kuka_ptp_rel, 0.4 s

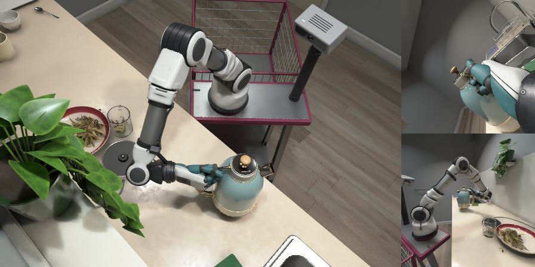R joints 46 35 17 102 63 105 -51, 718 -176 231, -56 83 -2, 82 56 8, 0, tips 54 100 78, 23 46 76, 6 35 57, -12 45 64. Camera 1175 -284 1099, -54 5 -84, 1 100 5

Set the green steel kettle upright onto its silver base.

PTP_REL {A1 7.49, A2 -2.97, A3 -3.50, A4 4.94, A5 2.07, A6 0.53, A7 -2.55}
